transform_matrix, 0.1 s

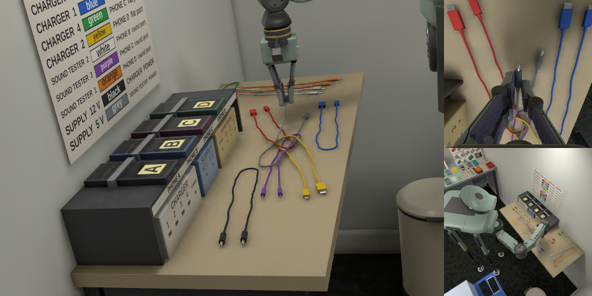R 667 101 871, 1 0 -100, -63 -77 0, 9. Base. Camera -564 892 1360, 83 -40 -38, -49 -86 -17
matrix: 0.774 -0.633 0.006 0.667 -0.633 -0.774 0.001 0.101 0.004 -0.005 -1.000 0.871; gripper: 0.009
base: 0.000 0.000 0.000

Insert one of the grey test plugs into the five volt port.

matrix: 0.900 -0.437 0.001 0.633 -0.437 -0.900 0.000 0.134 0.001 0.000 -1.000 0.875; gripper: 0.000
